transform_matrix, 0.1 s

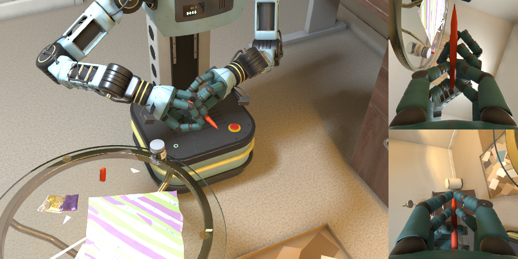R 532 -204 743, 55 75 -37, -15 -35 -93, 0, tips 19 -7 130, 19 7 130, -19 12 131, -19 -9 130. L 472 -199 750, 32 -95 -5, 28 4 96, 3, tips 19 9 129, 19 -10 131, -19 -11 131, -19 9 130. Camera 1339 -566 1550, -66 29 -69, 40 92 0
right matrix: 0.821 -0.147 0.551 0.532 -0.565 -0.345 0.750 -0.204 0.080 -0.927 -0.366 0.743; gripper: 0.000; thumb: 0.019 -0.007 0.130; index: 0.019 0.007 0.130; middle: -0.019 0.012 0.131; ring: -0.019 -0.009 0.130
left matrix: 0.906 0.277 0.320 0.472 0.321 0.044 -0.946 -0.199 -0.276 0.960 -0.049 0.750; gripper: 0.003; thumb: 0.019 0.009 0.129; index: 0.019 -0.010 0.131; middle: -0.019 -0.011 0.131; ring: -0.019 0.009 0.130

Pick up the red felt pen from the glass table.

right matrix: 0.822 -0.147 0.551 0.532 -0.564 -0.345 0.750 -0.204 0.080 -0.927 -0.366 0.743; gripper: 0.027; thumb: 0.019 -0.025 0.131; index: 0.019 0.024 0.131; middle: -0.019 0.023 0.132; ring: -0.019 -0.023 0.131
left matrix: 0.906 0.278 0.319 0.473 0.320 0.044 -0.946 -0.199 -0.277 0.960 -0.049 0.750; gripper: 0.000; thumb: 0.019 -0.013 0.117; index: 0.019 0.025 0.105; middle: -0.019 0.025 0.106; ring: -0.019 -0.025 0.106
